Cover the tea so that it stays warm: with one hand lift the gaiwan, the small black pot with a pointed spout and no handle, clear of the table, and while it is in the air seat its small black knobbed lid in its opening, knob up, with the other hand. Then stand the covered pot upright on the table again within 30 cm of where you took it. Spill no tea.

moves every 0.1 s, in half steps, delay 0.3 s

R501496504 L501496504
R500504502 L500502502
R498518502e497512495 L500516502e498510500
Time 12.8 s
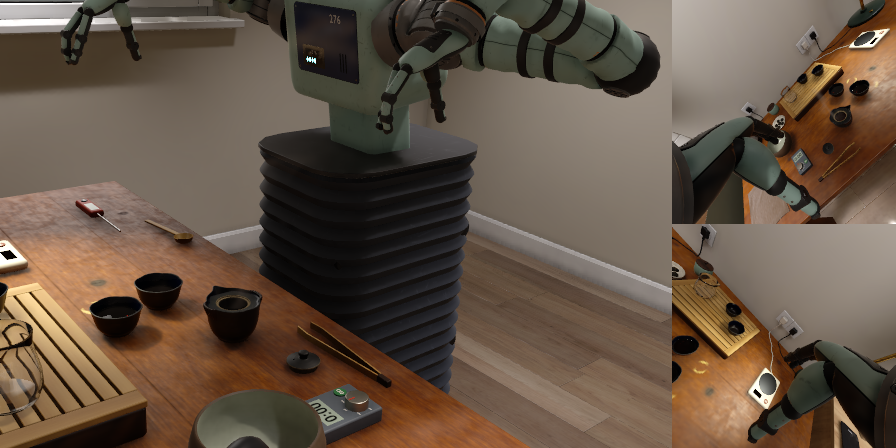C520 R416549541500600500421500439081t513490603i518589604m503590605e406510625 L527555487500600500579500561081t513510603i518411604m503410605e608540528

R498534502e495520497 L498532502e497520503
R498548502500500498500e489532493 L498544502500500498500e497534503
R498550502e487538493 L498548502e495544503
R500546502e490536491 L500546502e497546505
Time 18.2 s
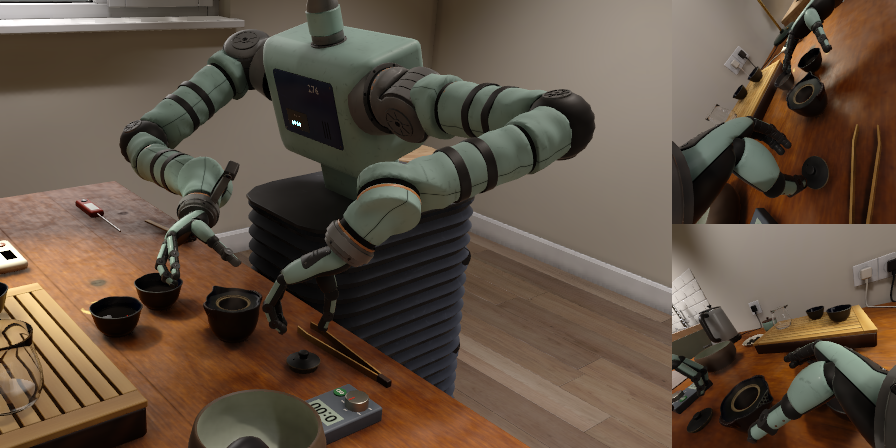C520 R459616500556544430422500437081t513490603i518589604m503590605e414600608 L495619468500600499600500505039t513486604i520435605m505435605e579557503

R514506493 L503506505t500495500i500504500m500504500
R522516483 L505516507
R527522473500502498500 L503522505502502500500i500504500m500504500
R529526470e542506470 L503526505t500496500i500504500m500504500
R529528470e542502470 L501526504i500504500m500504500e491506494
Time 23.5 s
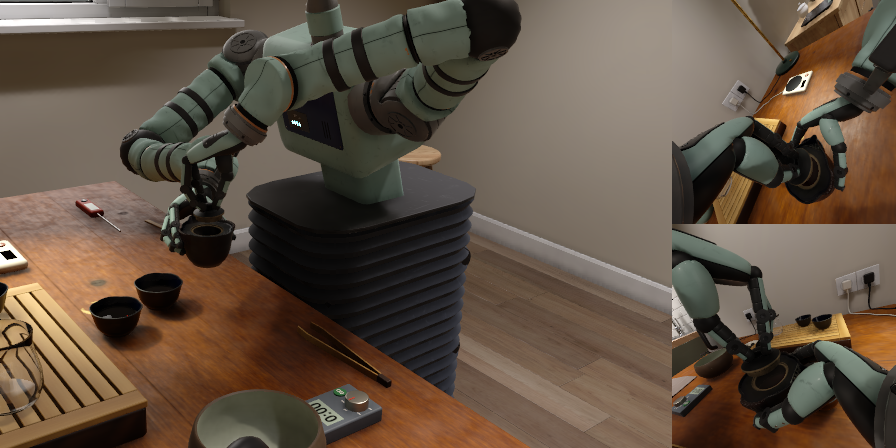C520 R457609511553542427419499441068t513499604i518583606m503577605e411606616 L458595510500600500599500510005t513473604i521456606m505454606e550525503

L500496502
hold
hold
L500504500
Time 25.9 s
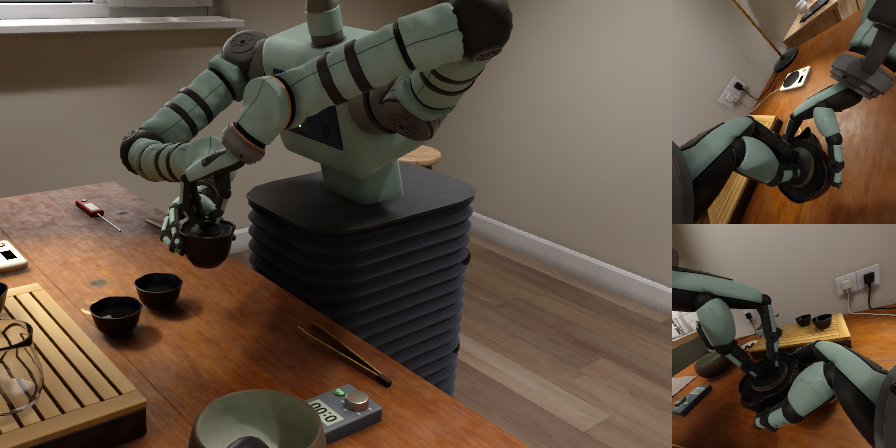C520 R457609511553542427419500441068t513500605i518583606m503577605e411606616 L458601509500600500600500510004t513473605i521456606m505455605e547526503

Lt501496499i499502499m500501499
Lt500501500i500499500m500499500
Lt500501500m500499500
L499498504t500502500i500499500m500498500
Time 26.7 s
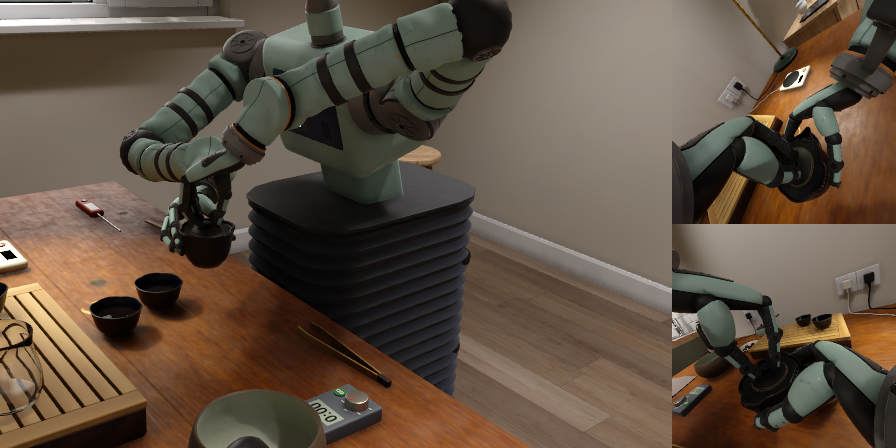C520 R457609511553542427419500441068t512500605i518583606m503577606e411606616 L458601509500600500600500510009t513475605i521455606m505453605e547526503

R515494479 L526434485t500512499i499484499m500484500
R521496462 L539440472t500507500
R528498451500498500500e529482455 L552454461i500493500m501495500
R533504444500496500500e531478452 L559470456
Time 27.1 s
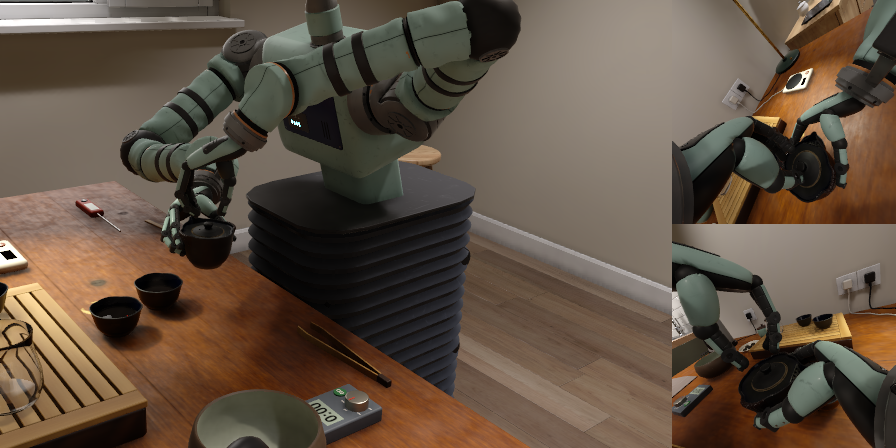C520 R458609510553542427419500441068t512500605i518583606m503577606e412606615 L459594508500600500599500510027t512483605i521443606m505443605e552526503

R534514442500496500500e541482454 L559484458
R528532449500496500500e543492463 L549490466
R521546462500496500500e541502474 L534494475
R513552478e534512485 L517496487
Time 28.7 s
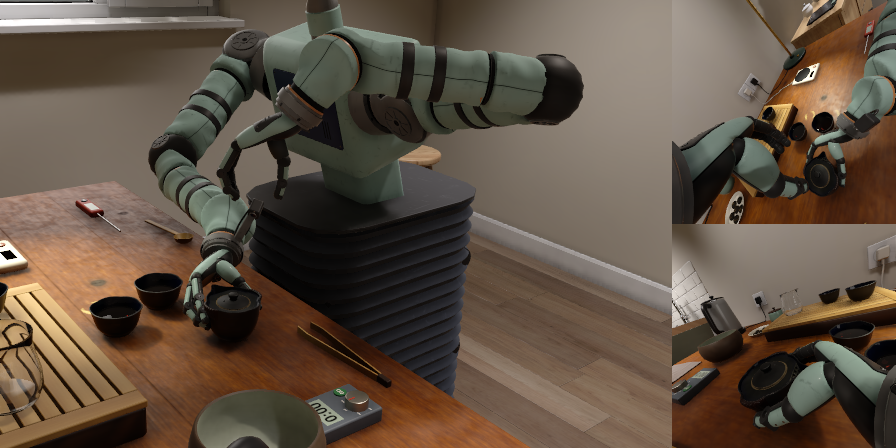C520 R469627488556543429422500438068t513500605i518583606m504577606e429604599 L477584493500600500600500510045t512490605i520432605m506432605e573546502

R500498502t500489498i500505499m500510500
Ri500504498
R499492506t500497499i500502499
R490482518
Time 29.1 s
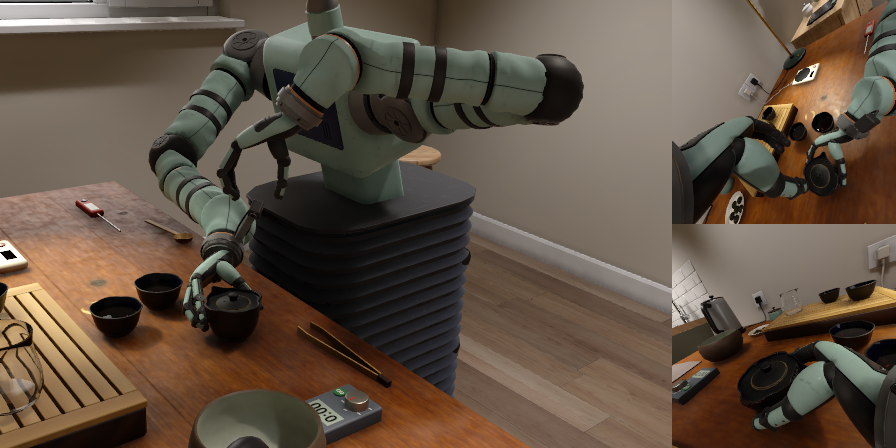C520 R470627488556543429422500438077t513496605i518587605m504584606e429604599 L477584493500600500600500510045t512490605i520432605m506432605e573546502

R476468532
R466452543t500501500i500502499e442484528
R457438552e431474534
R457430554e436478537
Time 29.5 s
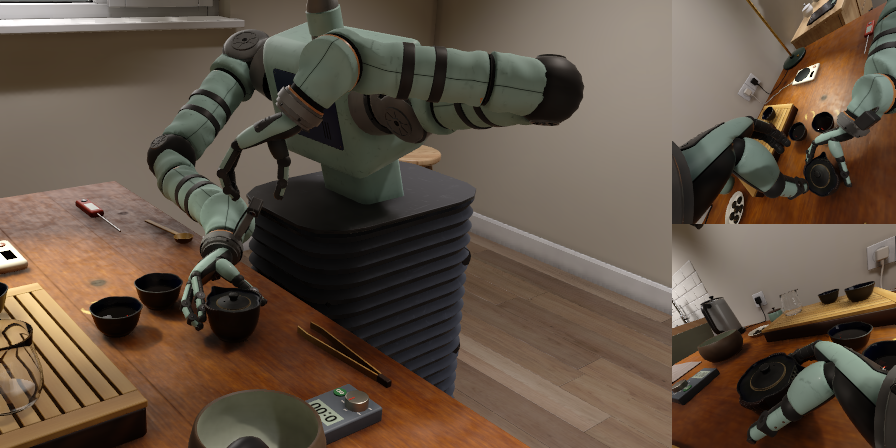C520 R469626490556543429422500438081t513489603i517587605m503590606e427604601 L477584493500600500600500510045t512490605i520432605m506432605e573546502

R462430549e455490537
R473440539e467490527
R482456525
R491478512
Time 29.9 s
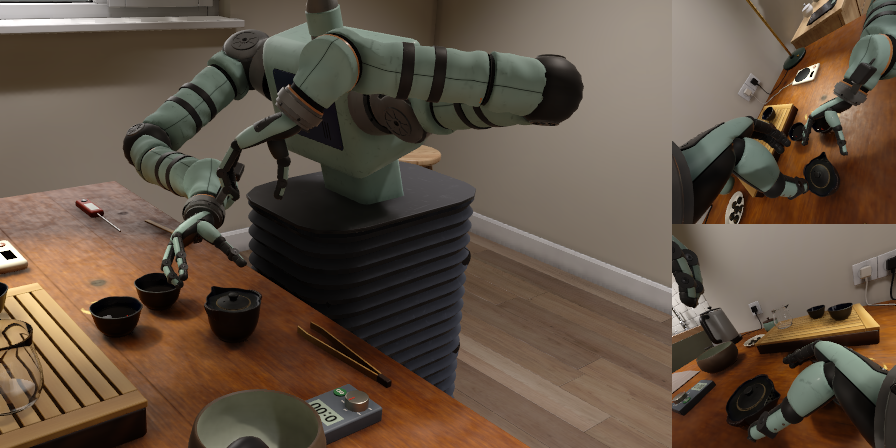C520 R460614500556543429422500438081t513490603i517586605m503590606e414600608 L477584494500600500600500510045t512490605i520432605m506432605e573546502

hold
R500496502
hold
hold
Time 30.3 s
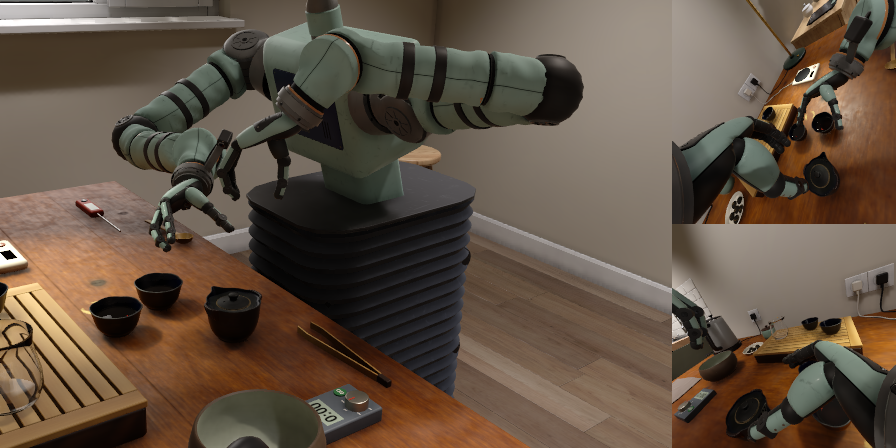C520 R456605506556543429422500438081t513490603i517586605m504590606e409598612 L477584494500600500600500510045t512490605i520432605m506432605e573546502

hold
hold
hold
hold
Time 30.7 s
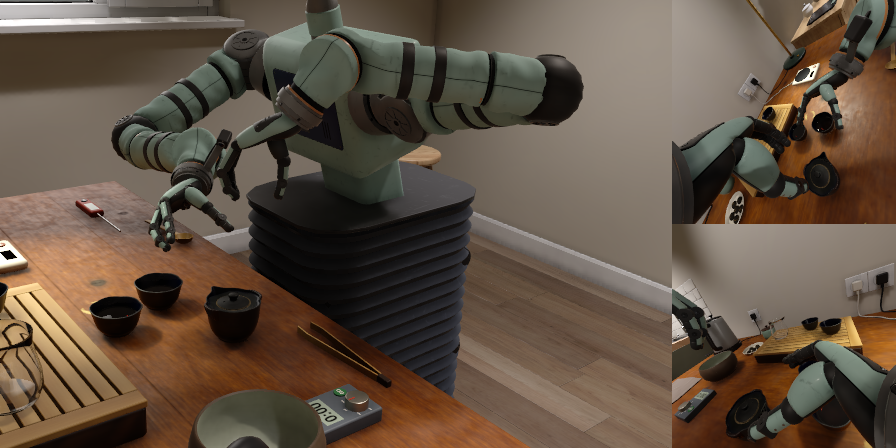C520 R455605506556543429422500438081t513490603i517586605m503590606e409598612 L477584493500600500600500510045t512490605i520432605m506432605e573546502

hold
hold
hold
hold
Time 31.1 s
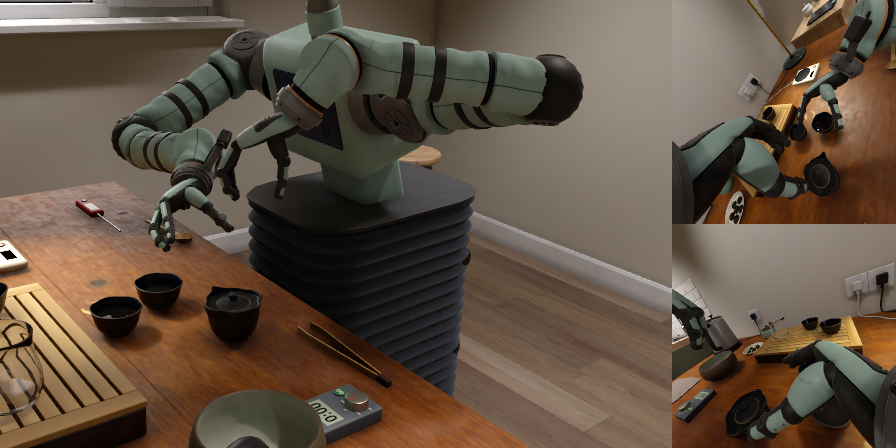C520 R455605506556543429422500438081t513490603i517586605m504590606e409598612 L477584493500600500600500510045t512490605i520432605m506432605e573546502

hold
hold
hold
hold
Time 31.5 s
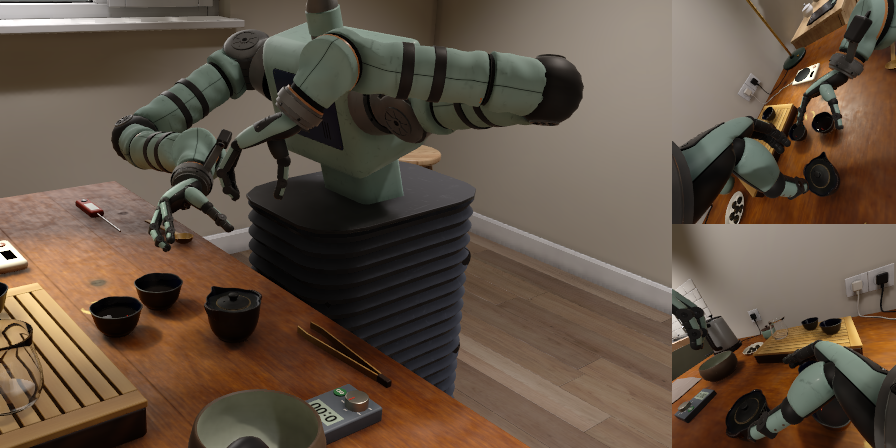C520 R455605506556543429422500438081t513490603i517586605m504590606e409598612 L477584493500600500600500510045t512490605i520432605m506432605e573546502

hold
hold
hold
hold
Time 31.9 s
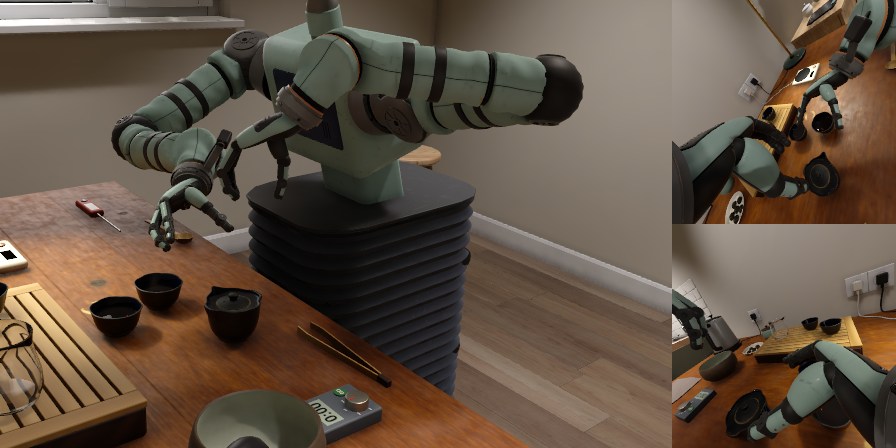C520 R455605506556543429422500438081t513490603i517586605m504590606e409598612 L477584493500600500600500510045t512490605i520432605m506432605e573546502

hold
hold
hold
hold
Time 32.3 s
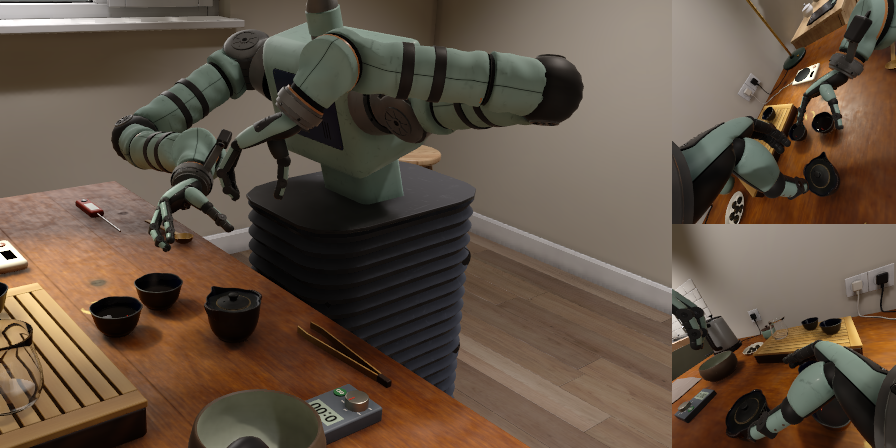C520 R455605506556543429422500438081t513490603i517586605m504590606e409598612 L477584493500600500600500510045t512490605i520432605m506432605e573546502

done
